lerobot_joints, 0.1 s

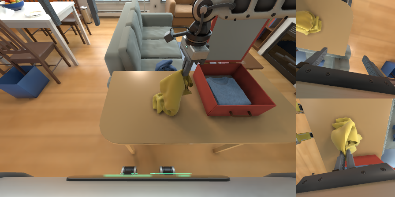R joints 111 35 -113 99 -74 78 -38, 453 -148 226, 0 0 -100, 99 12 0, 8. L joints 127 35 -112 78 119 -97 39, 489 215 391, 0 0 -100, 0 100 0, 110. Torso joints 432. Base. Head 0 54. Camera 113 0 514, 58 0 -81, 0 -100 0
{"right_j1.pos": 111.2, "right_j2.pos": 35.2, "right_j3.pos": -112.6, "right_j4.pos": 99.1, "right_j5.pos": -74.4, "right_j6.pos": 78.0, "right_j7.pos": -37.9, "right_grip.pos": 7, "left_j1.pos": 127.3, "left_j2.pos": 35.2, "left_j3.pos": -112.0, "left_j4.pos": 78.0, "left_j5.pos": 118.9, "left_j6.pos": -97.4, "left_j7.pos": 38.7, "left_grip.pos": 100, "t1.pos": 431.5, "forward.pos": 0.0, "left.pos": 0.0, "turn_left.pos": 0.0, "pan.pos": 0.1, "tilt.pos": 54.4}

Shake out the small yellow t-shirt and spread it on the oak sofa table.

{"right_j1.pos": 115.0, "right_j2.pos": 33.9, "right_j3.pos": -109.5, "right_j4.pos": 98.9, "right_j5.pos": -70.3, "right_j6.pos": 82.6, "right_j7.pos": -40.0, "right_grip.pos": 7, "left_j1.pos": 127.3, "left_j2.pos": 35.3, "left_j3.pos": -112.0, "left_j4.pos": 78.0, "left_j5.pos": 118.8, "left_j6.pos": -97.3, "left_j7.pos": 38.7, "left_grip.pos": 100, "t1.pos": 431.6, "forward.pos": -0.3, "left.pos": 0.0, "turn_left.pos": 0.0, "pan.pos": 0.1, "tilt.pos": 54.4}
